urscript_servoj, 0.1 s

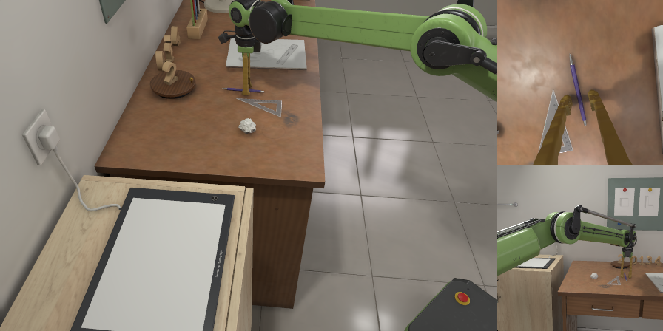R joints -9 75 101 0 89 -34, 1067 169 17, 0 0 -100, 68 -73 0, 32. Torso joints 171. Camera 192 881 755, 55 -46 -70, -64 -77 0
servoj([-0.1640, 1.3174, 1.7561, -0.0030, 1.5597, -0.5877])
rq_move(170)
set_torso([0.171])

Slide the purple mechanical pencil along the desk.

servoj([-0.1639, 1.3217, 1.7499, -0.0030, 1.5600, -0.5878])
rq_move(233)
